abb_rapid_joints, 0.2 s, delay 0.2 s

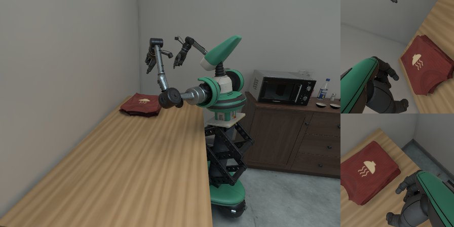R joints 128 28 -71 93 105 -96 114, 462 36 1166, -22 64 -73, 76 -36 -54, 27, tips 15 18 124, 15 76 125, 6 43 74, -10 40 66, -21 39 59. L joints 138 89 -71 108 112 -96 -35, 400 382 1179, 35 23 -91, -56 83 -1, 28, tips 15 -17 124, 15 -76 125, 6 -44 74, -10 -41 66, -21 -39 59. Torso joints 165. Base. Camera -498 1199 1434, 59 -69 -42, -75 -66 4
T_ROB_R: MoveAbsJ [128.0,27.6,-71.0,92.6,104.7,-95.7,114.0], vmax, fine, tool0;
T_ROB_R: g_MoveTo 27.2;
T_ROB_R: Set_thumb [14.8,17.7,124.1];
T_ROB_R: Set_index [15.2,76.5,125.4];
T_ROB_R: Set_middle [6.4,43.3,74.0];
T_ROB_R: Set_ring [-10.1,40.2,65.6];
T_ROB_R: Set_little [-21.3,38.7,59.4];
T_ROB_L: MoveAbsJ [138.3,88.6,-71.0,107.9,111.7,-96.2,-34.5], vmax, fine, tool0;
T_ROB_L: g_MoveTo 27.5;
T_ROB_L: Set_thumb [14.7,-17.5,124.3];
T_ROB_L: Set_index [15.1,-76.4,125.3];
T_ROB_L: Set_middle [6.1,-43.6,74.5];
T_ROB_L: Set_ring [-9.8,-40.5,65.8];
T_ROB_L: Set_little [-21.4,-38.9,59.3];
Set_torso [165.1];
Set_base [0.0,0.0,0.0];

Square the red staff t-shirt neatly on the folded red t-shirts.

T_ROB_R: MoveAbsJ [128.2,27.5,-70.9,92.5,104.8,-95.9,114.0], vmax, fine, tool0;
T_ROB_R: Set_thumb [14.9,17.6,124.1];
T_ROB_R: Set_middle [6.3,43.3,73.8];
T_ROB_R: Set_ring [-9.7,40.1,65.3];
T_ROB_R: Set_little [-20.9,38.7,59.4];
T_ROB_L: MoveAbsJ [136.0,95.5,-73.2,113.5,113.0,-89.5,-33.2], vmax, fine, tool0;
T_ROB_L: g_MoveTo 27.2;
T_ROB_L: Set_thumb [14.8,-17.3,124.3];
T_ROB_L: Set_index [14.8,-75.8,125.2];
T_ROB_L: Set_middle [6.1,-43.6,74.6];
T_ROB_L: Set_ring [-9.9,-41.0,65.1];
T_ROB_L: Set_little [-21.2,-38.9,59.3];
Set_torso [163.9];
Set_base [0.1,0.0,0.0];
